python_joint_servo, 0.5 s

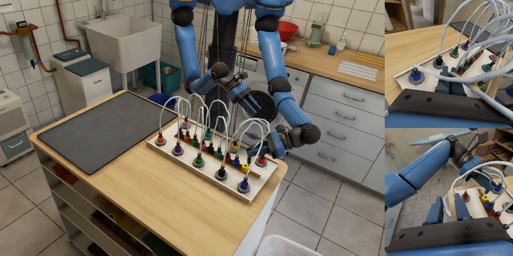R joints -34 26 109 24 -80 160, 542 198 199, 42 76 -50, 88 -48 0, 30. L joints 16 53 42 64 -98 96, 718 196 119, 15 -88 -45, -98 -20 7, 7. Torso joints 626. Base. Camera 1554 90 820, -79 -12 -60, -18 98 5
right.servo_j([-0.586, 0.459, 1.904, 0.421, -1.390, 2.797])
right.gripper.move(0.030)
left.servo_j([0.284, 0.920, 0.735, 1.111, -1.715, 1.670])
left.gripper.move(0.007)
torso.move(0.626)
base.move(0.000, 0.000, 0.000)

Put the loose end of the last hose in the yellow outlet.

right.servo_j([-0.586, 0.458, 1.905, 0.421, -1.390, 2.798])
left.servo_j([0.279, 0.913, 0.741, 1.118, -1.706, 1.687])
left.gripper.move(0.000)
